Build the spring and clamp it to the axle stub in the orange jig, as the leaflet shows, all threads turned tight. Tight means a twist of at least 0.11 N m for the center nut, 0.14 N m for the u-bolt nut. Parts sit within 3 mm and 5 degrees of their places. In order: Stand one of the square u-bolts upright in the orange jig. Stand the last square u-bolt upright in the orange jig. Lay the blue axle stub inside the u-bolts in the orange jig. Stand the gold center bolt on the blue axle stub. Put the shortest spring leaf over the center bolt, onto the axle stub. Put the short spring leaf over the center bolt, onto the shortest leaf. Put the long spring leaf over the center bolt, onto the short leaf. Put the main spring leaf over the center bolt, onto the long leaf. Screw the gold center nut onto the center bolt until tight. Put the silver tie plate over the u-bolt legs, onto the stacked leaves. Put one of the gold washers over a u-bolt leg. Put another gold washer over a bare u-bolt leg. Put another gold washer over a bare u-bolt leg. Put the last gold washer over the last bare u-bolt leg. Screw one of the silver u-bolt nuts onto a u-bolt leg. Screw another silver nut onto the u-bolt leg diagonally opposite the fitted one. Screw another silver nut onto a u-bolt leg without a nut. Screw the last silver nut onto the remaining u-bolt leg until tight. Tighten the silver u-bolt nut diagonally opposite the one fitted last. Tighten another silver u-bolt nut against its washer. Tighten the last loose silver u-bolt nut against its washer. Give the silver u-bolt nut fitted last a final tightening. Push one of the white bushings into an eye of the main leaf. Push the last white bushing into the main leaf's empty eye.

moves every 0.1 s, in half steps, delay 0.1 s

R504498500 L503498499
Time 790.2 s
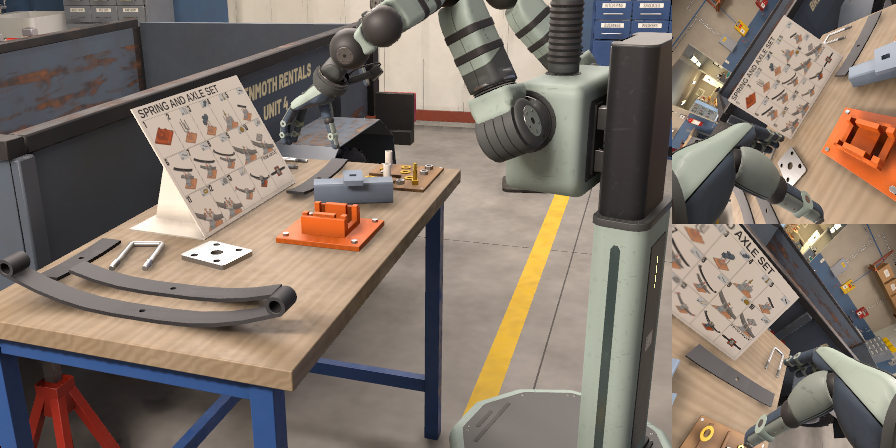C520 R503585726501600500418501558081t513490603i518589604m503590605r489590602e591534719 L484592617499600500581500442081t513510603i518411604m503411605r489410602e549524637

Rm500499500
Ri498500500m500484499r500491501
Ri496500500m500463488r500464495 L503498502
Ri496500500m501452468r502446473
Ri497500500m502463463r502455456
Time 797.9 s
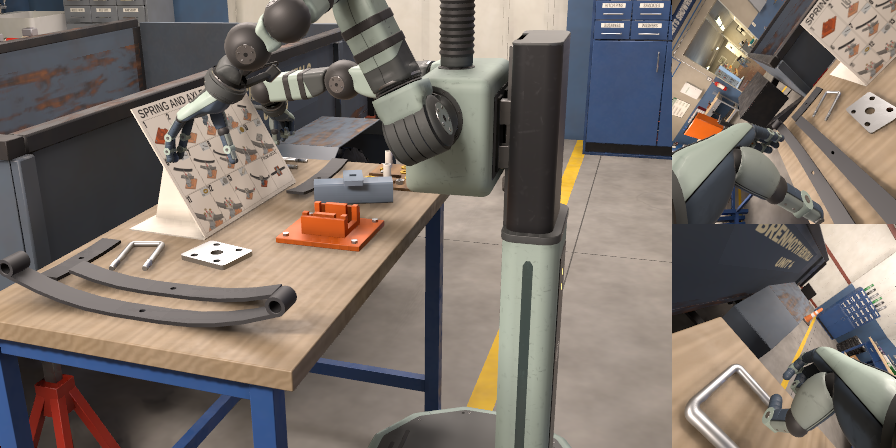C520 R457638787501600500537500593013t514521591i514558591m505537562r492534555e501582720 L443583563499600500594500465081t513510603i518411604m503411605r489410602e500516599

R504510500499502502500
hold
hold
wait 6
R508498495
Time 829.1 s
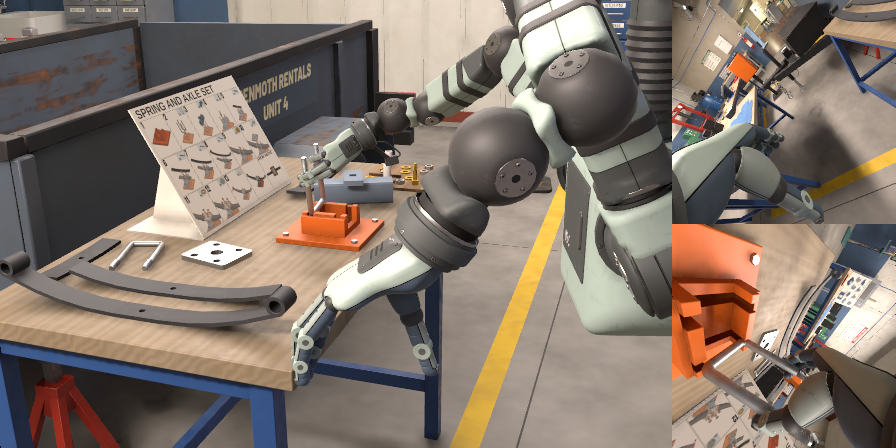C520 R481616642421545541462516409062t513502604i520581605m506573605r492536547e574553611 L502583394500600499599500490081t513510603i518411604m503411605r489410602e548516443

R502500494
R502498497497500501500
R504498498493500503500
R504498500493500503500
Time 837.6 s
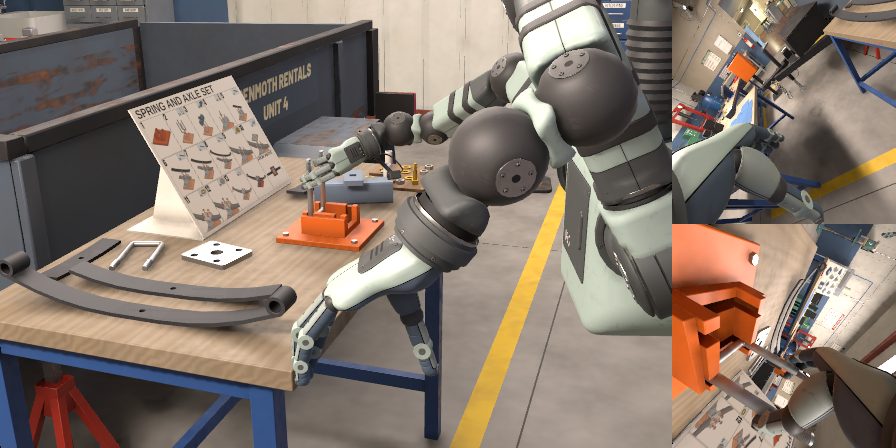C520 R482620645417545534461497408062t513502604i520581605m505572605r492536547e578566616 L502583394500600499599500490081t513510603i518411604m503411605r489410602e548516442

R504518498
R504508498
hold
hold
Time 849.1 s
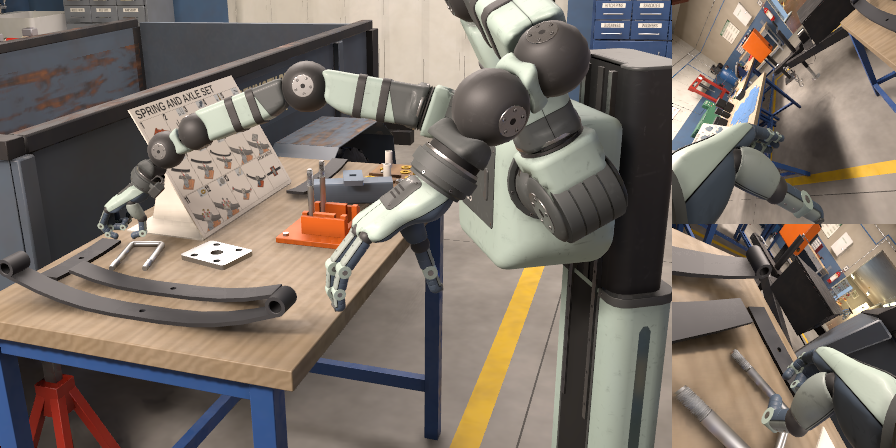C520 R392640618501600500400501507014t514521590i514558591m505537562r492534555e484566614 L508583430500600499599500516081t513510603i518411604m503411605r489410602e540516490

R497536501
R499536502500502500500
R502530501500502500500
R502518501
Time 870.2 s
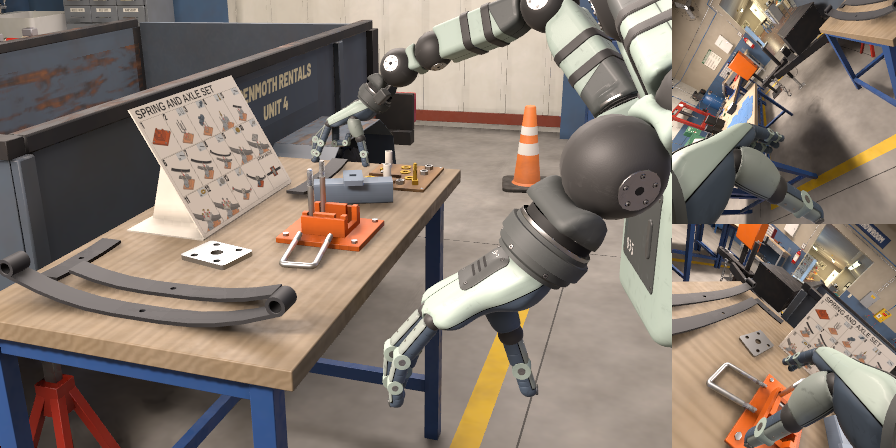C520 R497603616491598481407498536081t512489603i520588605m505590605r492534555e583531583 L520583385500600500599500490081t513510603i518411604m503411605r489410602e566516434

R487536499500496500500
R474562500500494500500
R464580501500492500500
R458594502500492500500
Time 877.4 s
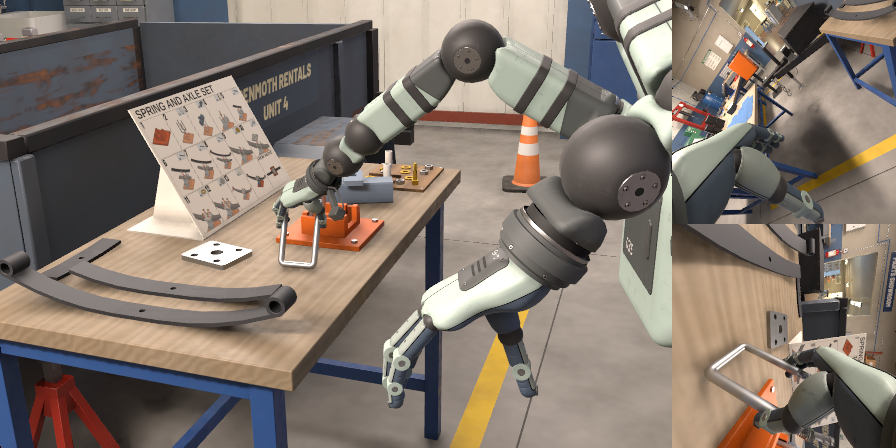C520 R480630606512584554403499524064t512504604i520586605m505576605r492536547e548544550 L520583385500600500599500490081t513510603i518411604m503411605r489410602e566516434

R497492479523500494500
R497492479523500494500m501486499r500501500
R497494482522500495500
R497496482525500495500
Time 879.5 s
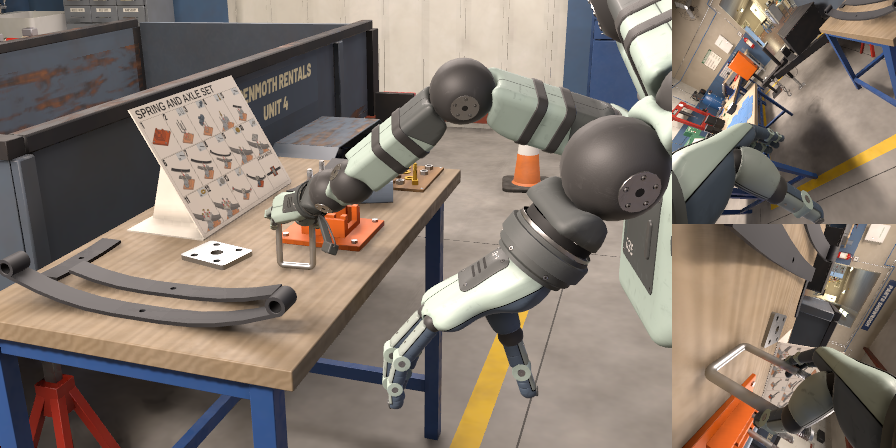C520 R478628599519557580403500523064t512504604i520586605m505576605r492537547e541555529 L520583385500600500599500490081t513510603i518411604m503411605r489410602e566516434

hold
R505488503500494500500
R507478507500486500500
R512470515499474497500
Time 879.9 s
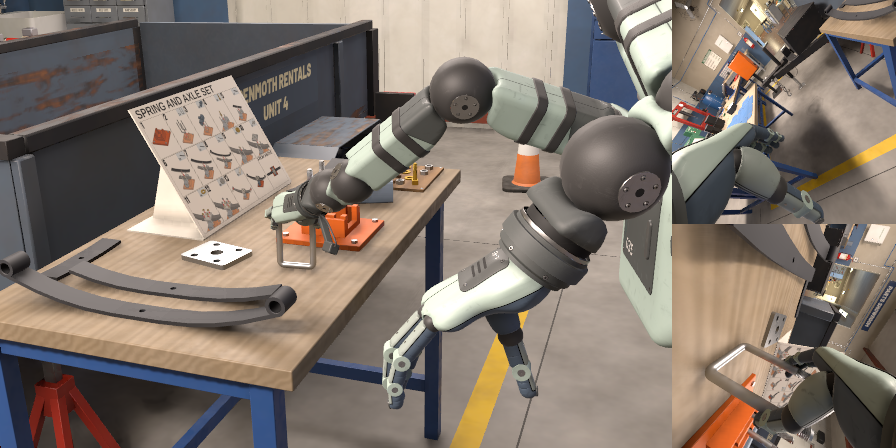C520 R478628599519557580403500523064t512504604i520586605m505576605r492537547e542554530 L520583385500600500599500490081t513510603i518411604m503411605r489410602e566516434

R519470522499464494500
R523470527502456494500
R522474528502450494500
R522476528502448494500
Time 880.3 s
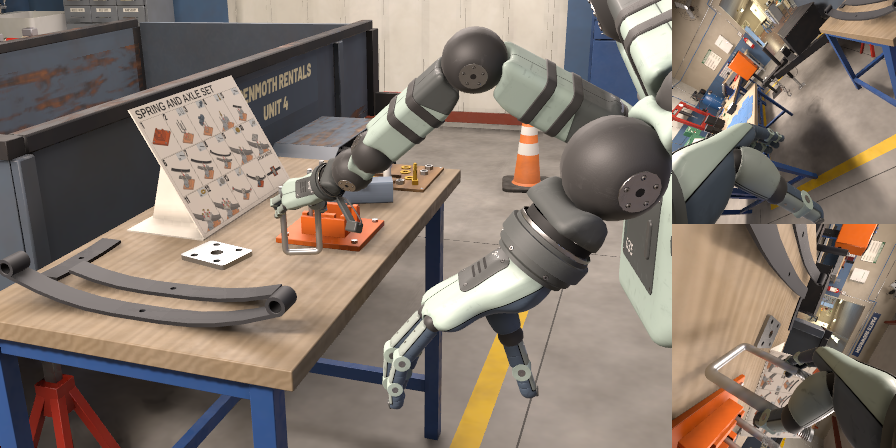C520 R480622603500557582400504497064t513504604i520586605m505576605r492537547e547543534 L520583385500600500599500490081t513510603i518411604m503411605r489410602e566516434

R523478531502448494500
R523478531502448494500
R523478531503448495500
R521476530505446496500
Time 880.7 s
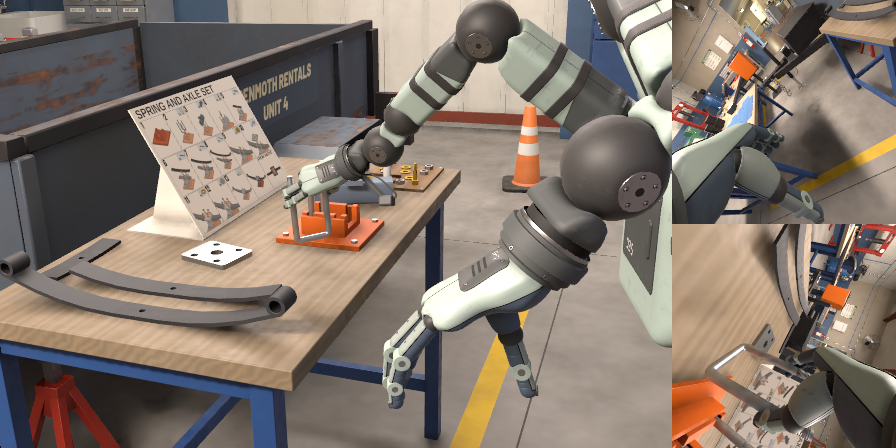C520 R484618609472557577409509460064t513504604i520586605m505576605r492537547e553536548 L520583385500600500599500490081t513510603i518411604m503411605r489410602e566516434

R520476527505446496500
R520476527505446496500
R521478530505446496500
R522480536507448497500
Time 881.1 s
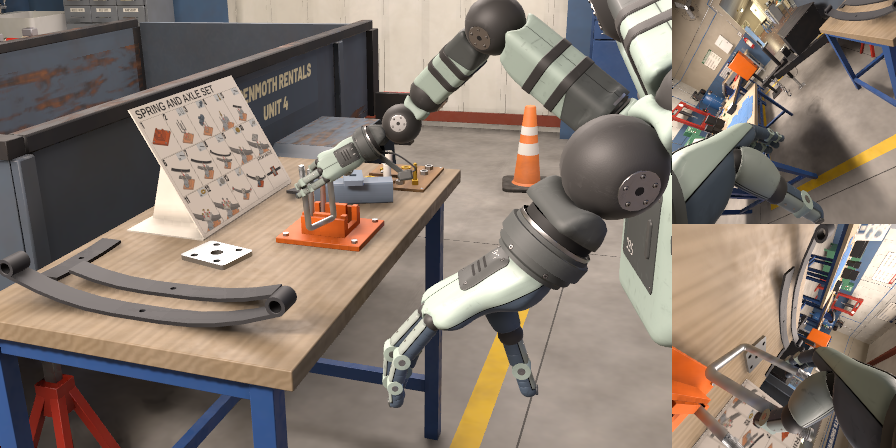C520 R486614614449556565427512433064t513504604i520586605m505576605r492537547e559536565 L520583385500600500599500490081t513510603i518411604m503411605r489410602e566516434

R523480541507452497500
R526484545506460499500
R525488547503472499500e541550576
R521492542503484499500e540540559
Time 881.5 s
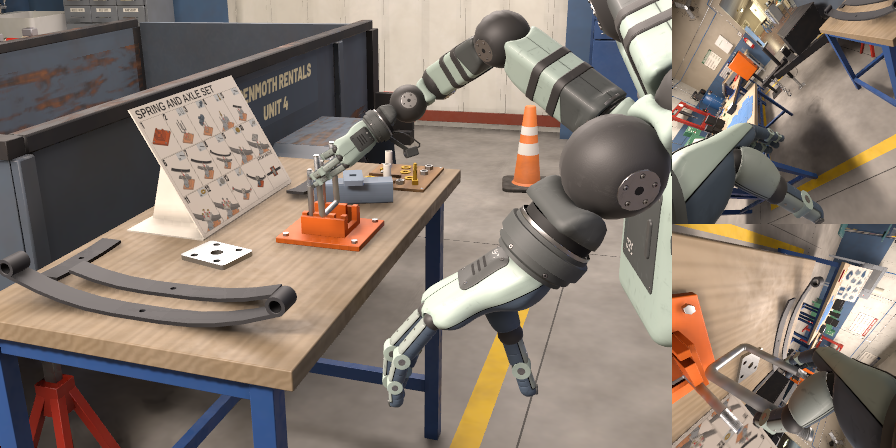C520 R490609624428555543459516410064t513504604i520586605m505576605r492537547e565545583 L520583385500600500599500490081t513510603i518411604m503411605r489410602e566516434

R517494532t501535494e527528539
R515496531e521530535
R517498537e524536537
R515502536500500500500e524538532
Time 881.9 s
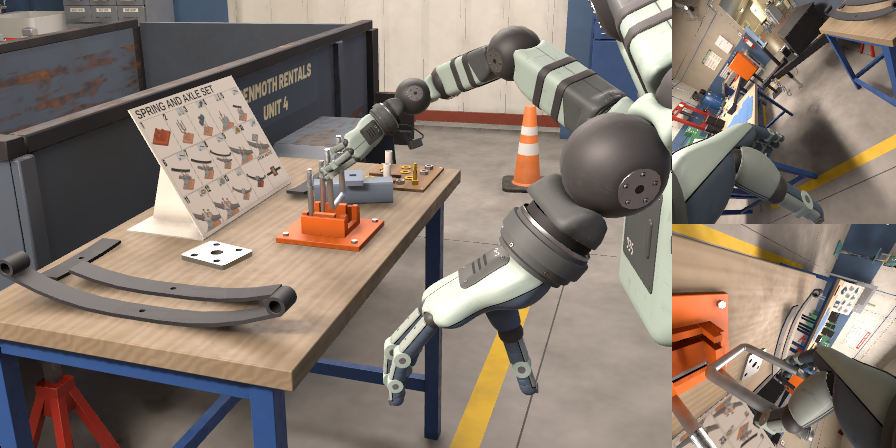C520 R494609632425554538466517408064t513504604i520586605m505576605r492537547e572552593 L520583385499600499599500490081t513510603i518411604m503411605r489410602e566516434

R513504528e520532525
R509502513
R505498503
hold
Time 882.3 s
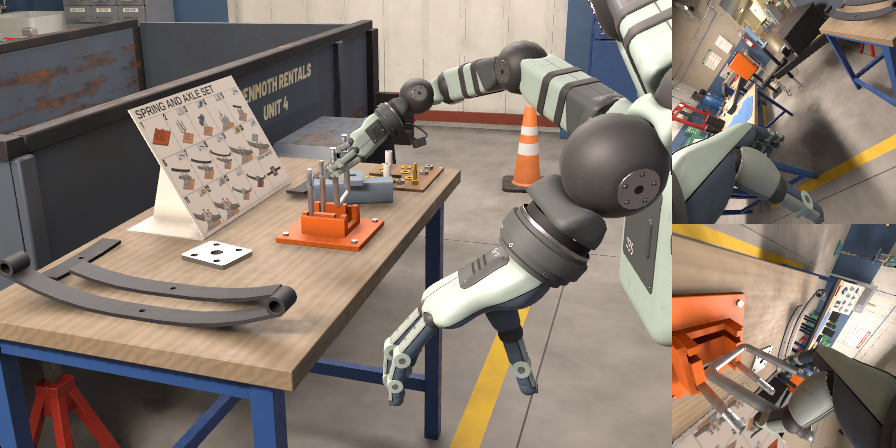C520 R496610639425555538466517408064t513504604i520586605m505576605r492537547e577558598 L520583386500600499599500490081t513510603i518411604m503411605r489410602e566516434

hold
hold
hold
hold
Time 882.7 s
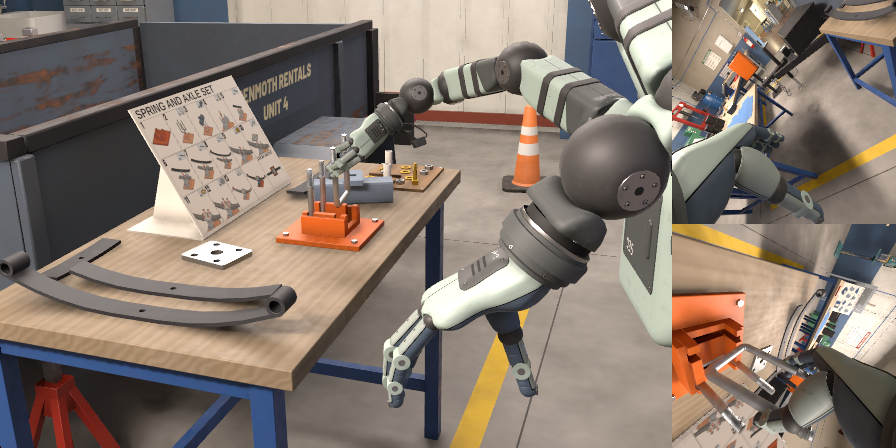C520 R496610639425554538466517408064t513504604i520586605m505576605r492537547e577559598 L520583385500600499599500490081t513510603i518411604m503411605r489410602e566516434

hold
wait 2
R502496494
R503494492
hold
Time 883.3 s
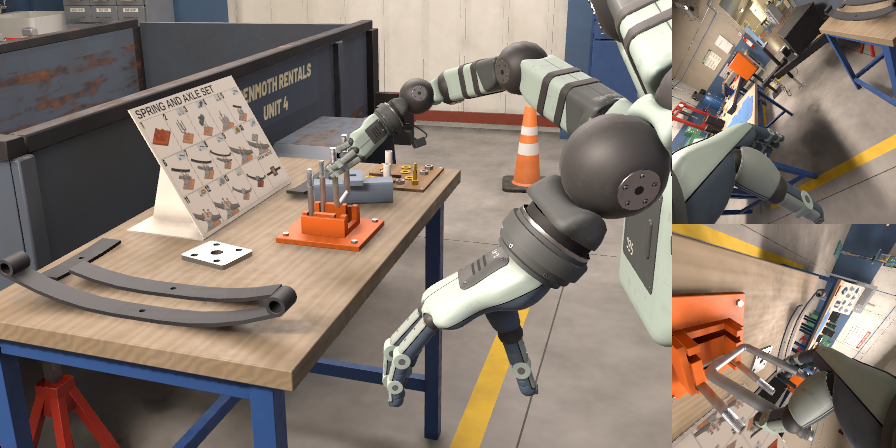C520 R496610638425554538466517408064t513504604i520586605m505576605r492537547e577558598 L520583385500600499599500490081t513510603i518411604m503411605r489410602e566516434

Rt500535494m502485499
hold
hold
R502504497
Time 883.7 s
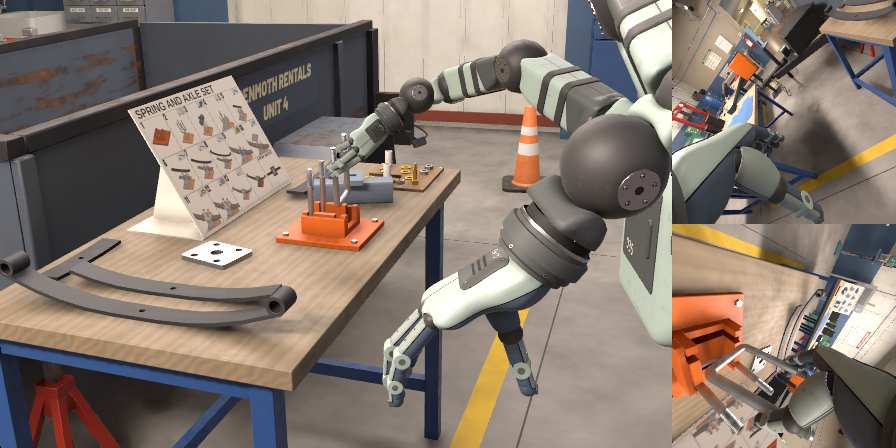C520 R496610638425554538466517408064t512505604i520586605m506576605r492537547e577558598 L520583385500600499599500490081t513510603i518411604m503411605r489410602e566516434

R502510497498502499500
R504514498
R504516498
R502518497
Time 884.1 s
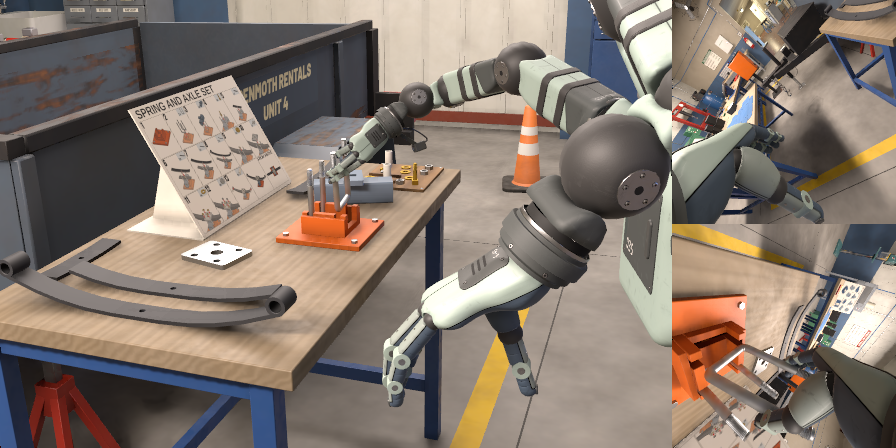C520 R496613638426555538465516408064t511505604i520586605m506576605r492537547e576559598 L520583385500600499599500490081t513510603i518411604m503411605r489410602e566516434

R502516497
R503510495
R502504494t503535494
R502500494
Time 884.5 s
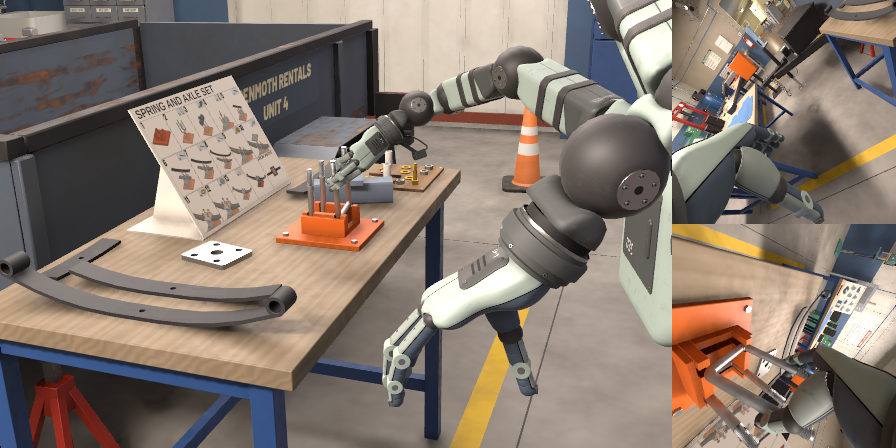C520 R496616638426555538465516408064t511505604i520586605m506576605r492537547e576560598 L520583385500600499599500490081t513510603i518411604m503411605r489410602e566516434

R500498496497500501500
R504498498493500503500
R504498500491500503500
hold
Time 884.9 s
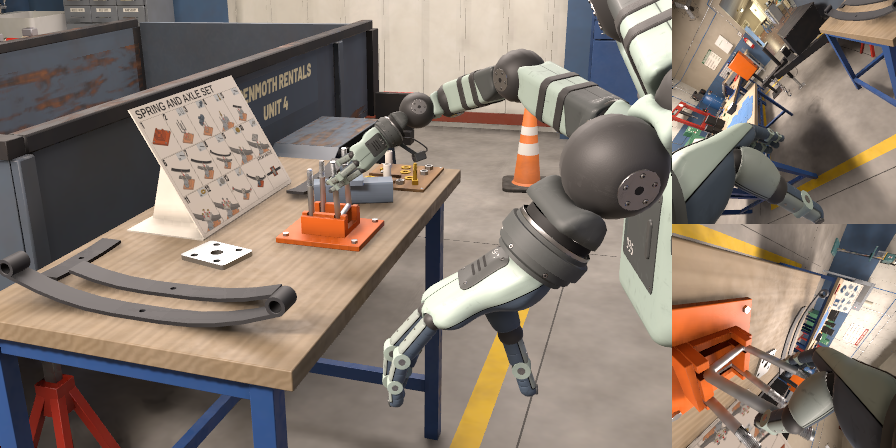C520 R496617638425556537465513407064t511504604i520586605m506576605r492537547e576562599 L520583385500600499599500490081t513510603i518411604m503411605r489410602e566516434

hold
hold
hold
R502496497t504535493i495478502m500485498
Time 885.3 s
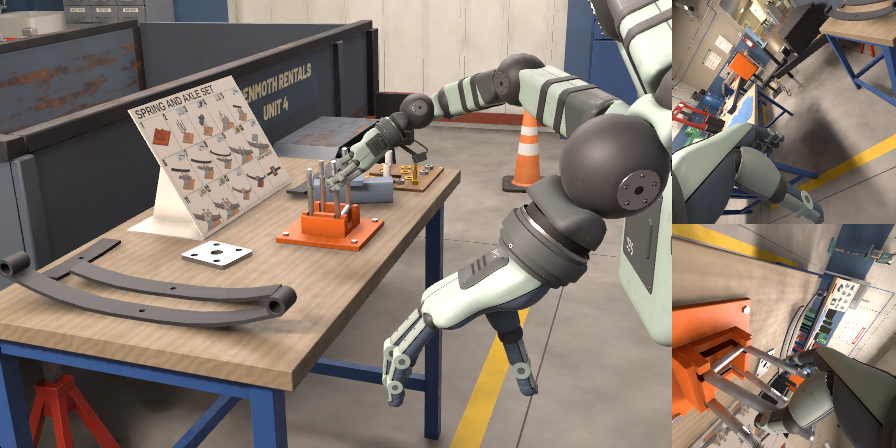C520 R496617638425556536465512407064t511504604i520586605m506576605r492537547e577564600 L520583385500600499599500490081t513510603i518411604m503411605r489410602e566516434

hold
hold
hold
R503496495
hold
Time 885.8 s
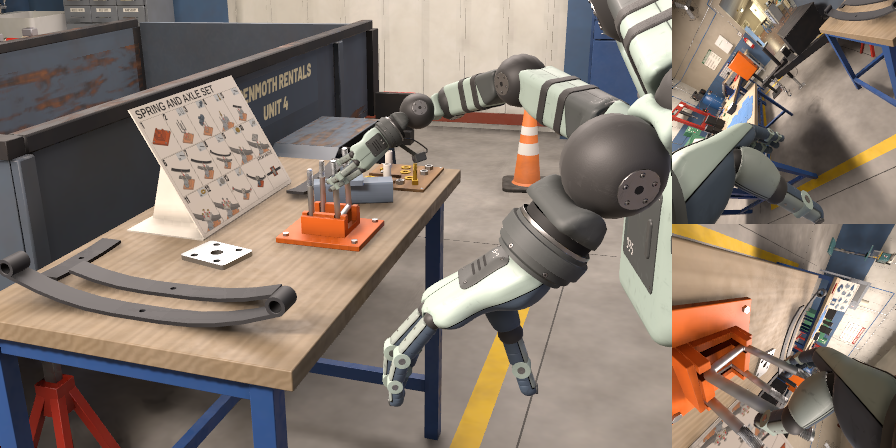C520 R496617639425556536465512407063t512504604i519585605m506575605r492537547e577564600 L520583385500600499599500490081t513510603i518411604m503411605r489410602e566516434

hold
R502500497493498503500
R503504502485500505500
R504508505481500507500t506536494i497480503e525560523
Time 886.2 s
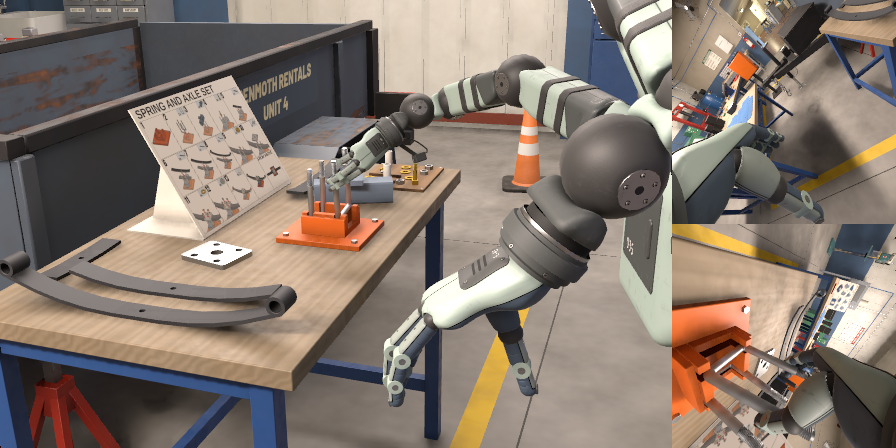C520 R496617638425556535465511407063t512504604i519585605m506575605r492537547e577566601 L520583385500600499599500490081t513510603i518411604m503411605r489410602e566516434

R508504510483500508500e528560520
R510500506488500507500e518546509
R507502500e508522505
Re502508501
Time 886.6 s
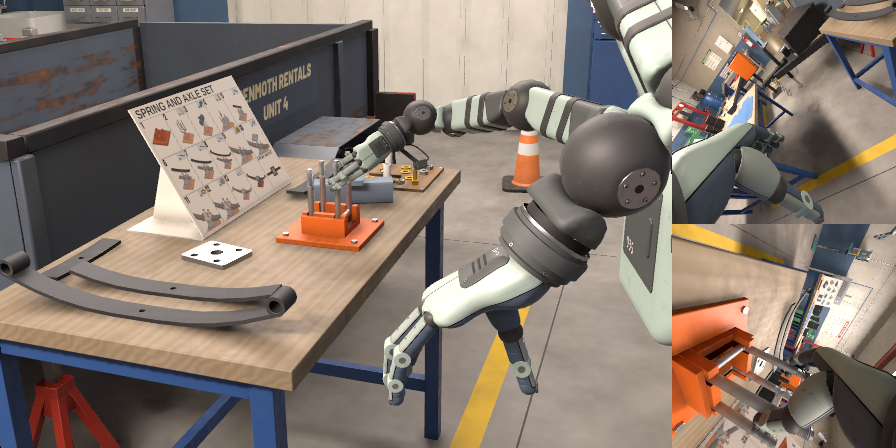C520 R497619641422556529465500406064t513504604i519586605m506575605r492537547e582577605 L520583386499600499599500490081t513510603i518411604m503411605r489410602e566516434

hold
hold
hold
hold
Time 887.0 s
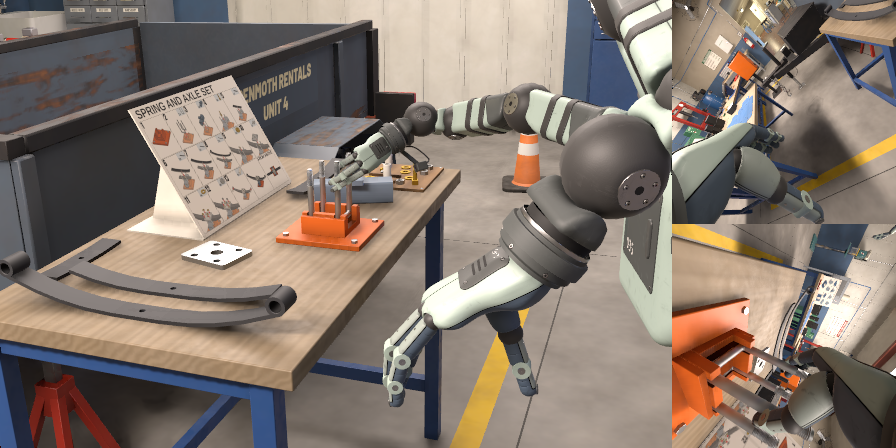C520 R497619641422556528465498406064t514504604i519586605m506575605r492537547e582578605 L520583385500600499599500490081t513510603i518411604m503411605r489410602e566516434

Rt502536494m500487499
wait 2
R502510497
R502522497
R504524498
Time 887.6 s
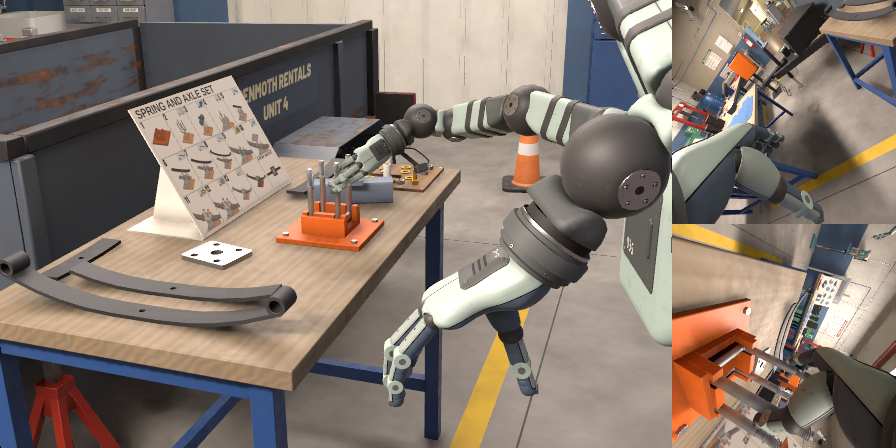C520 R497620641422556528465498406064t513504604i519586605m505575605r492537547e582578605 L520583385500600499599500490081t513510603i518411604m503411605r489410602e566516434

R504518498
R504508498500502500500
hold
hold
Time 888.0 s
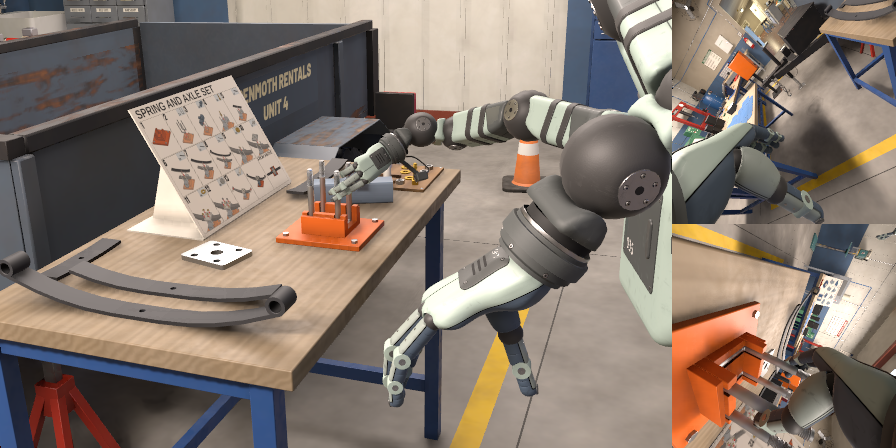C520 R497624641422556529465498406064t513504604i518586605m505575605r492537547e582581605 L520583385500600500599500490081t513510603i518411604m503411605r489410602e566516434

hold
Rt501527497i499484503m501489499
Rt500509500i500495501m500496500
R502500497t500499500i499500500m500500501
Ri499500500m500501500
Rt500499500i499501500
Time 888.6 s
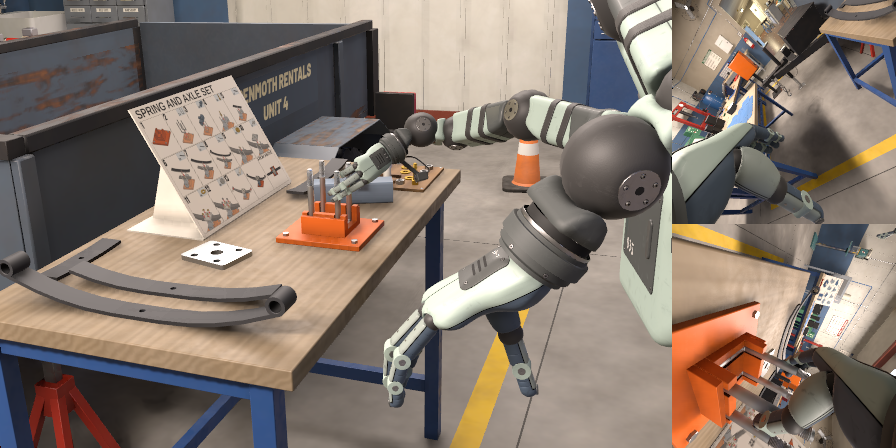C520 R497625641422556529464498407068t512502604i519587605m505577606r492537547e582581605 L520583385500600500599500490081t513510603i518411604m503411605r489410602e566516434

Rm500500499
Rt501498500m500502500
Rt501494500i501500500m500507500r500499502
Rt501488499m501512500r500498505
Ri502500500r500498505
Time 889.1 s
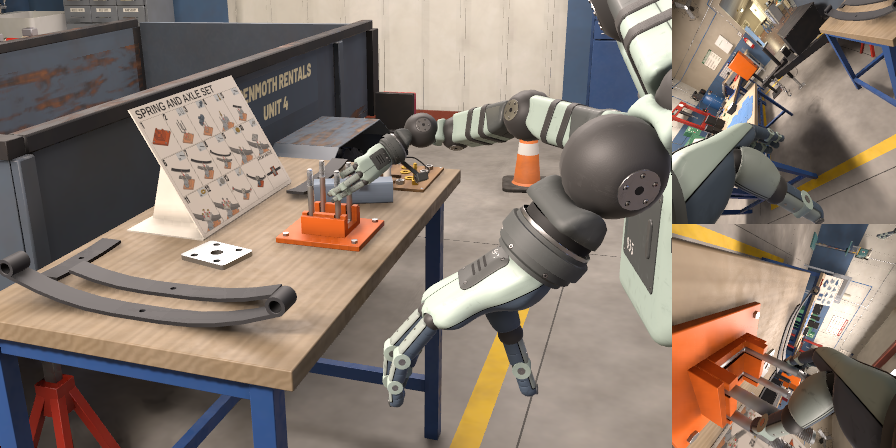C520 R497625641422556529464498407073t512499604i518589604m505580605r492536547e582581605 L520583385500600499599500490081t513510603i518411604m503411605r489410602e566516434

Rt500495499m500505500r500498506
Rr500499504
R502494497i501501500
R505484496
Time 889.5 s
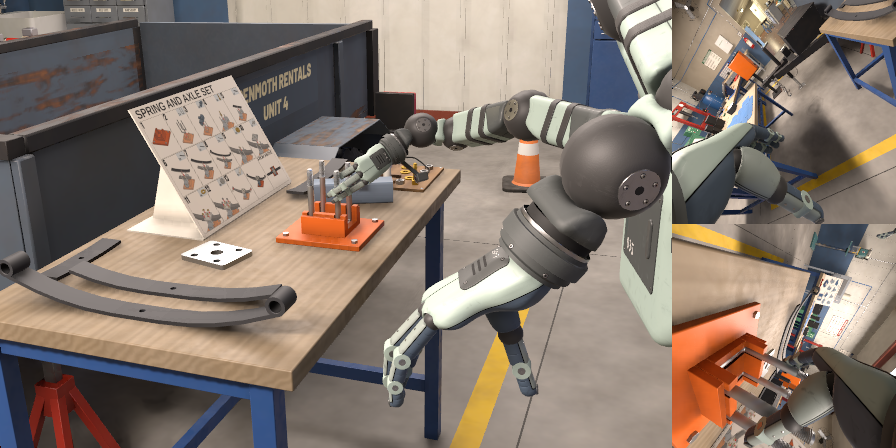C520 R497625641422556529464498407081t513490603i520588605m505589605r492534554e582581605 L520583385500600499599500490081t513510603i518411604m503411605r489410602e566516434

R509472494i501502500r500500501
R515452491i500501500
R521436490i499500500e508438498
R524428489e514432497
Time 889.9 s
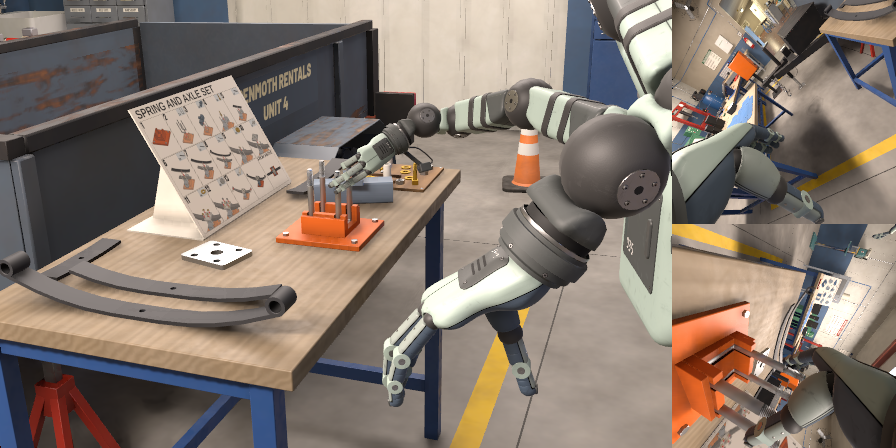C520 R498620641422556529464498407081t513490603i521589604m505589606r492534555e583576605 L520583385500600499599500490081t513510603i518411604m503411605r489410602e566516434

R523432491e520436494
R519448493e518454497
R513466494e513472499
R508484495
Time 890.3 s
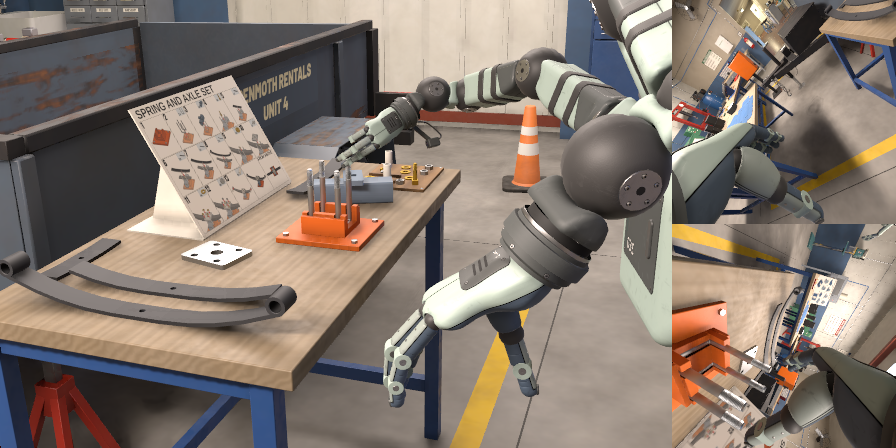C520 R502606639422556528464498407081t513490603i520589604m505589606r492534556e586562604 L520583385499600500599500490081t513510603i518411604m503411605r489410602e566516434

R502492497
hold
hold
hold
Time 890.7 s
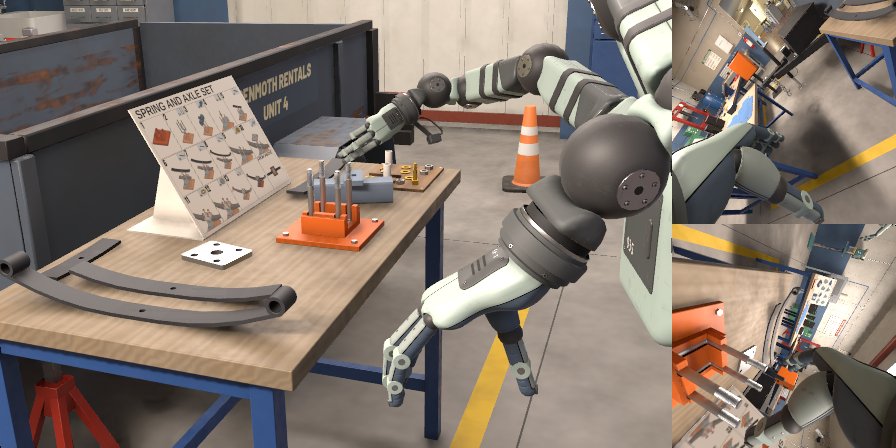C520 R503604639422556528464498407081t513490603i520589604m505589606r492534556e587560603 L520583385500600499599500490081t513510603i518411604m503411605r489410602e566516434

Lr500501500
Ri500499501 Li501500500m501500500r500517501
Li502500500r501544490
Lm502500500r502554465
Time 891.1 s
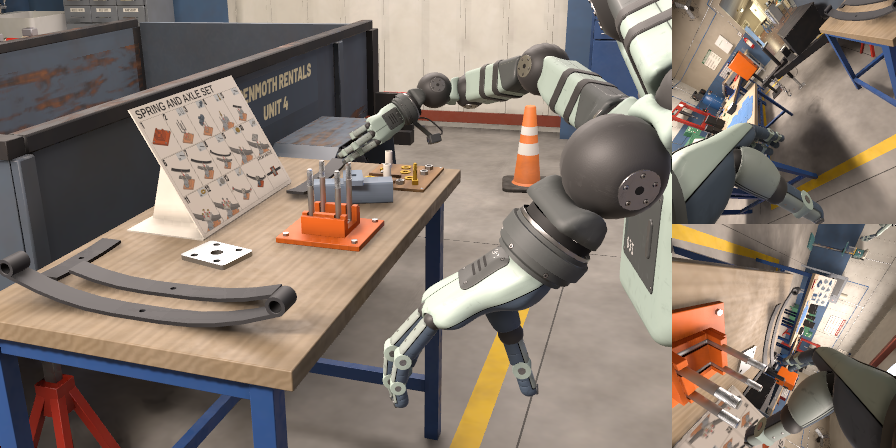C520 R503604639422556528464498407081t513490603i520588605m505589606r492534556e587560603 L520583385500600499599500490081t513510603i518411604m504411605r489419603e566516434

Lr502539456
hold
hold
Lr500501495
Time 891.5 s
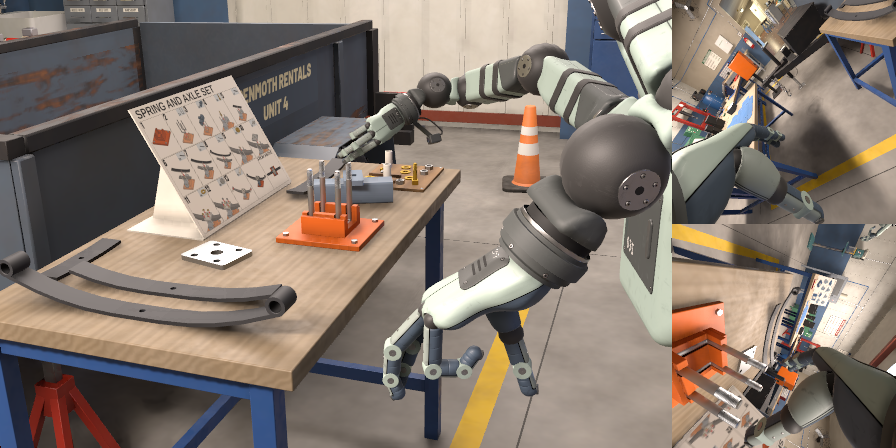C520 R503604639422556528464498407081t513490603i520586605m505589606r492534556e587560603 L520583385500600499599500490081t513510603i520411604m505411605r491467562e566516434

Lr500499496
hold
R503498495t500507502i500499500m500499500 L502500501t500498501i500504501m500502500r500499498
R503500481499496497500i500496500m500496500 L495502516502504501500t500495501i500507501m500505500e507496507
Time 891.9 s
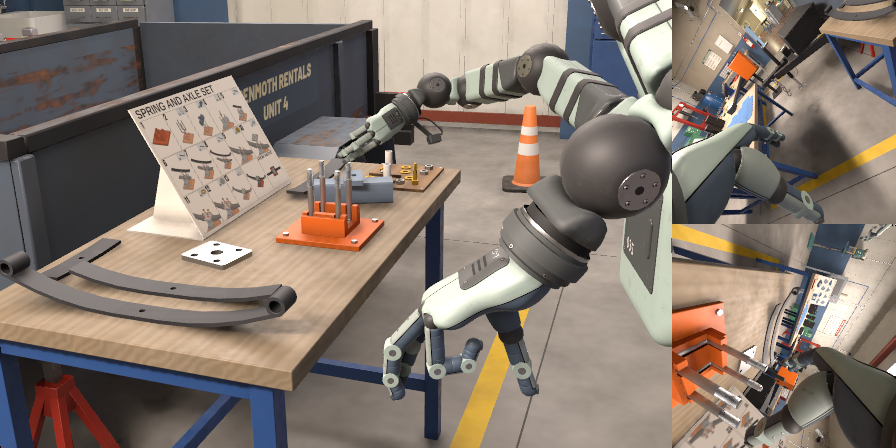C520 R503604639422556528464498407081t513490603i520586605m505589606r492534556e587560603 L520583385500600499599500490081t513511603i520411604m505411605r492466556e566516434

R505502463497492493500t500506501i500497500 L486506534502508501500e514494511
R507506441497488491500i500500499m500496500e497462486 L475510558503514499500t500496501m500505500
R509508420496482488500m500496500e495454478 L465514580504520500500t500496501m500501500
R510510407495478485500i501503498 L458518594507524500500t500488502i500505501m500505501r500500498e492508535
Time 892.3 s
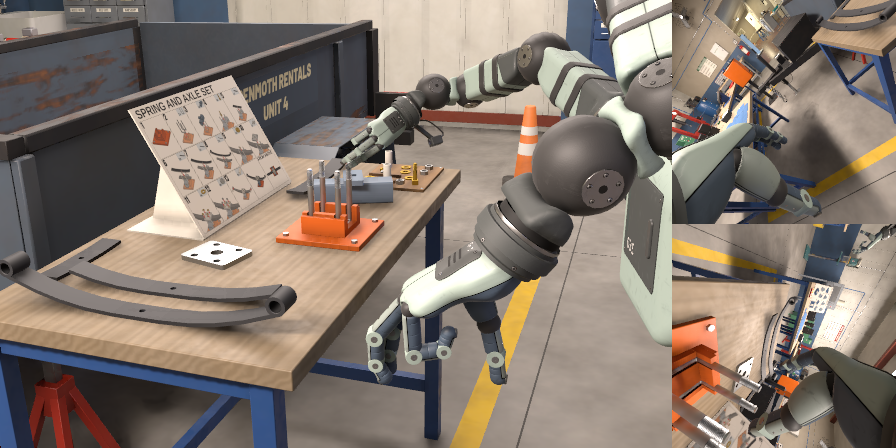C520 R504606629423560522471498404073t513497604i519580607m505585605r492534556e587555601 L516585395499600501598501482076t513506604i520418605m505416605r492466556e568515437

R510512399495478482500t500501500i501506498m501500500 L454520601507524500500t500499500i500501500m500501500r500501500e499504531
R509514397496478481500t500507501i500504499m500498500r500500499e479454465 L453518603506524499500t500495501i500503501m500504500r500500499e497508531
R511514395496478481500t499500500i500507498m500499500r499500500e479460465 L455518604506526499500t500490501i500505501m500506500r500500498e495508526
R511512395496476481500t500499500i500502499r499500500e473464461 L456518605507526500500t500502500i500499500m500500499r500500501e491508518
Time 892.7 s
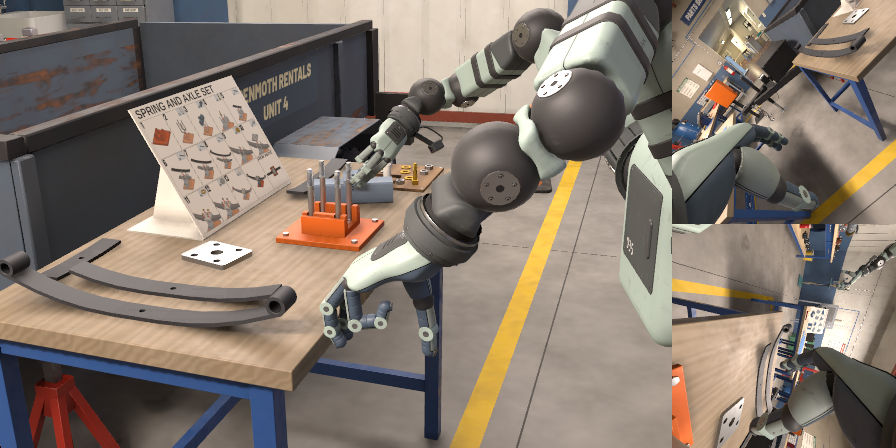C520 R506610608430571508487497401069t513500605i520581607m505582605r492534555e583545594 L505589417501600505594501465067t513500606i520421606m505419605r492466555e567517444

R511514395499476480500i500501499r500500501 L455518604507524500500t500498500i500501500m500501500r500499500e484514518
R511514395499476480500i500500499 L456520602507524500500t500508498i500495499m500496500r500500502e482514510
R509514397499478480500i501502499r501500500 L455518604507526500500m500498500e478514505
R509512397500478481500i501503498 L456516602506526499500e470518507
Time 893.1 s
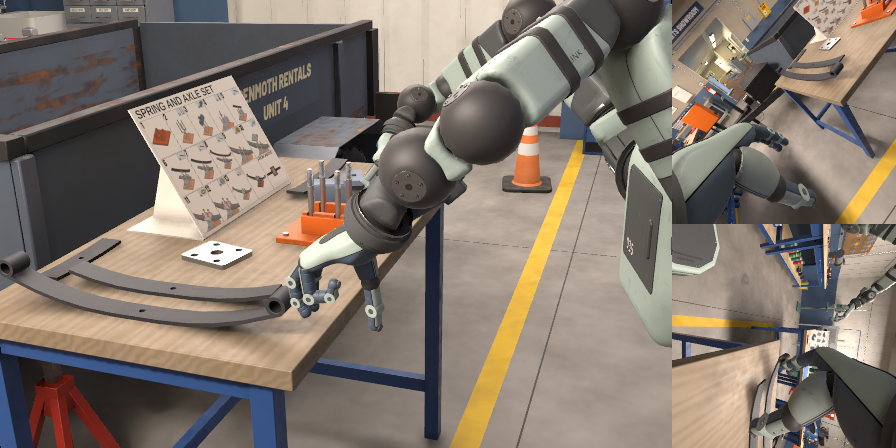C520 R508613588439579497501497400070t513498605i519580607m505582605r491534556e576537585 L497593437503600509587502450064t513498606i520421606m505420605r492466555e564519448

R509514397502478482500t500501500i501506498 L455518604506524499500e466520497
R508514396502476482500t500507501i500505499m500497500r500500499 L455520604506524499500e462524492
R509514394502476482500t500512501i500502500m500494500r500500497 L455518604506524499500e455528485
R508514396503478481500t500514501i500498500m500493500 L455518604507524497500
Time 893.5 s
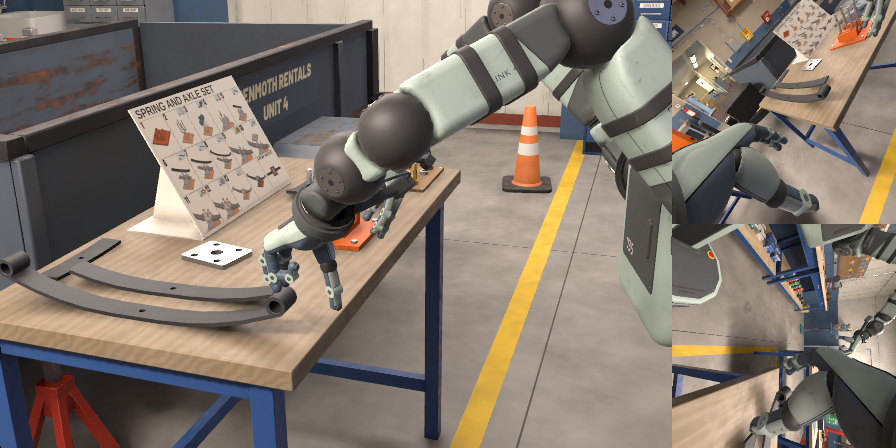C520 R510617563453587487520496402068t513501605i520582607m505581605r492534555e568533573 L485597463507599511574503433071t513503604i520418606m505419605r492466556e558523448

R509516397503478481500t500494499i500499499m500502500r500500501 L456516602507524497500
R509514397505478482500 L455518599506524499500
R509514397505478482500 L456516598506524499500
R509514397506478483500 L464514586506522499500
